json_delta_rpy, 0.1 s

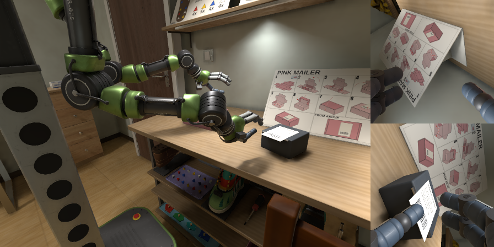R 455 -433 899, 97 -15 -20, 16 -23 96, 18, tips 0 -18 146, 12 17 146, -12 17 146. L 625 -178 993, 54 -72 -44, 31 65 -69, 64, tips 0 41 145, 12 -40 147, -12 -40 147. Base. Camera -88 -705 1147, 60 72 -36, 74 -66 -9

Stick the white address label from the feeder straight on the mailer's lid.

{"right": {"position": {"x": -3.1, "y": -8.1, "z": 0.3}, "rotation": {"roll": -2.4, "pitch": 0.4, "yaw": -0.1}}, "left": {"position": {"x": 9.9, "y": 3.8, "z": 6.0}, "rotation": {"roll": -5.2, "pitch": 2.2, "yaw": 5.4}}}
